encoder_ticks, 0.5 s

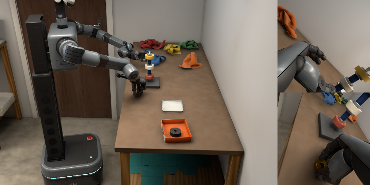R joints 65 105 -84 126 113 -30 -31, 477 -313 18, 1 0 -100, 63 77 1, 25, tips 17 21 123, 25 63 125, 6 61 125, -13 40 64. L joints 42 59 -57 100 -124 -10 -78, 574 -12 126, 7 -100 0, -100 -7 0, 68, tips 16 -4 123, 27 -89 125, 6 -89 124, -13 -41 66. Torso joints 610. Camera 188 -1934 934, 16 86 -48, 98 -18 0
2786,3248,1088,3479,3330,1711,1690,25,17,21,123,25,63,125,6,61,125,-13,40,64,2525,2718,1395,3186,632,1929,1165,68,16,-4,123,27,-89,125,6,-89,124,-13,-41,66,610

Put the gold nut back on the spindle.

2871,3231,1197,3411,3506,1480,1532,10,19,41,119,24,54,122,6,50,121,-13,40,60,2526,2718,1394,3185,632,1928,1166,67,17,-5,123,28,-89,124,6,-89,124,-13,-41,67,610
